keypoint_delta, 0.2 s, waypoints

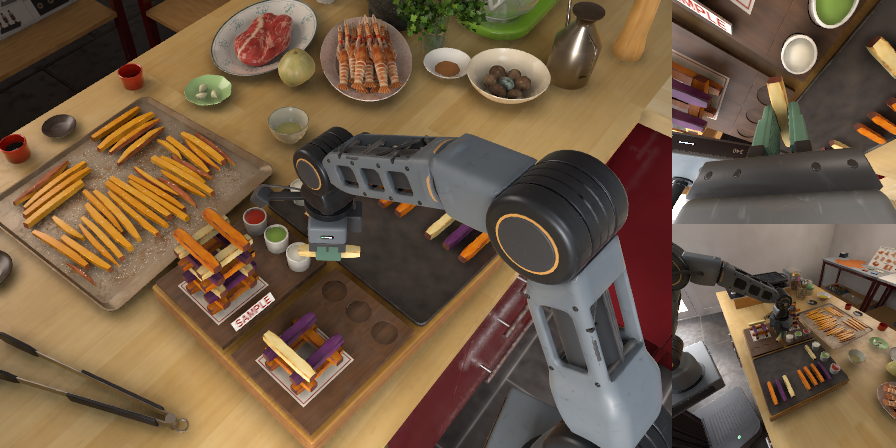R -15 794 597, -1 100 0, 4 0 100, 14. Camera 930, 0 78 63, 100 1 0

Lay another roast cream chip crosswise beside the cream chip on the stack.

R495494472497500503506500493
